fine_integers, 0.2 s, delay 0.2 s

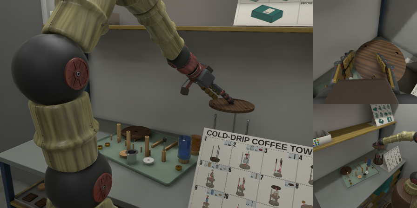R 629 -312 1151, 50 -62 -61, -81 -59 -7, 75. Base. Camera -361 -225 1397, 94 17 -28, 19 -98 2
62854,-31194,115127,22440,-11894,11572,7461,0,0,0

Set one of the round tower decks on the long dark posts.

61150,-32441,113794,22407,-11862,11470,6606,6,-7,-1
